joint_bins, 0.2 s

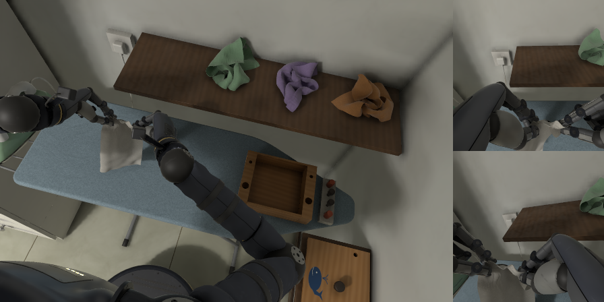R joints 36 34 -53 124 23 -55 93, 495 22 1144, 10 78 -62, 100 -8 6, 0, tips 15 42 125, 23 49 125, 5 48 126, -10 43 56, -22 42 51. L joints 69 52 -75 131 40 -73 111, 492 91 1169, 12 -53 -84, -95 -30 5, 0, tips 15 -34 125, 23 -48 125, 7 -47 125, -10 -43 56, -22 -42 51. Torso joints 868. Base. Camera 120 -253 1833, 47 5 -88, 22 -97 7

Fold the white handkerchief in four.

137 131 126 123 145 131 118 0 128 128 128 127 127 127 128 128 128 128 128 128 128 128 128 121 139 130 121 135 164 109 0 128 128 128 128 128 128 128 128 128 128 128 128 128 128 128 128 128 128 128
